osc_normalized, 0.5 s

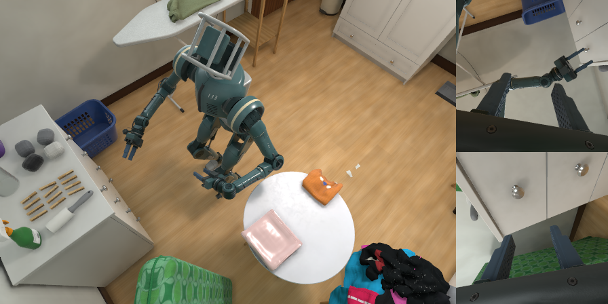R 562 -136 860, 82 50 -28, -27 -9 -96, 49. L 319 189 868, 14 -93 -35, 87 -6 50, 56. Base. Camera 590 684 2134, -32 -34 -88, -76 65 2

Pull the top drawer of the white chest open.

[0.230, 0.087, -0.009, 0.016, -0.009, -0.205, 0.05, -0.005, 0.071, 0.005, 0.068, -0.519, -0.196, -0.08, 0.000, 0.000, 0.000]
